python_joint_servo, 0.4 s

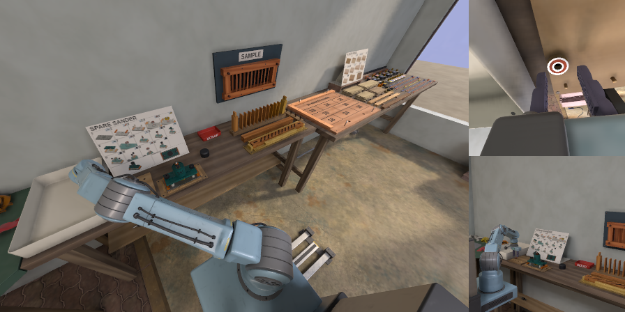R joints -46 69 -30 49 7 81 -2, 625 408 34, 0 0 -100, 2 -100 0, 39. Torso joints 523. Base. Camera 10 141 682, 61 -38 -70, -53 -85 0
arm.servo_j([-0.811, 1.208, -0.525, 0.849, 0.128, 1.410, -0.026])
arm.gripper.move(0.039)
torso.move(0.523)
base.move(0.000, 0.000, 0.000)

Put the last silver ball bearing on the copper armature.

arm.servo_j([-0.810, 1.210, -0.523, 0.850, 0.133, 1.403, -0.026])
